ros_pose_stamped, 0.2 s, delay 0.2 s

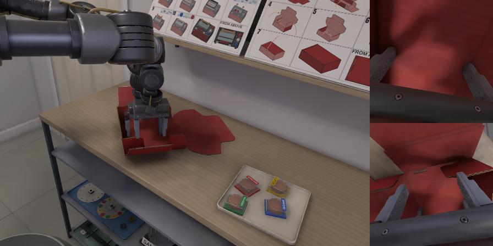R 563 -80 881, -1 1 -100, -98 20 1, 79. L 581 32 815, 0 0 -100, 98 -20 0, 110. Base. Camera 268 -829 1417, 42 74 -52, 89 -46 7
right_pose: {position: {x: 0.5633, y: -0.0803, z: 0.8812}, orientation: {x: 0.633, y: -0.774, z: -0.006, w: 0.002}}
right_gripper: {position: 0.0792}
left_pose: {position: {x: 0.5812, y: 0.0323, z: 0.8147}, orientation: {x: -0.776, y: -0.631, z: -0.001, w: 0.000}}
left_gripper: {position: 0.1097}
base: {forward: 0.0000, left: 0.0000, turn_left: 0.000}

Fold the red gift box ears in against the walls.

right_pose: {position: {x: 0.5693, y: -0.0808, z: 0.8708}, orientation: {x: 0.632, y: -0.775, z: 0.002, w: -0.004}}
right_gripper: {position: 0.0799}
left_pose: {position: {x: 0.5807, y: 0.0335, z: 0.7988}, orientation: {x: -0.776, y: -0.631, z: -0.001, w: 0.001}}
left_gripper: {position: 0.1100}
base: {forward: -0.0002, left: 0.0000, turn_left: 0.000}
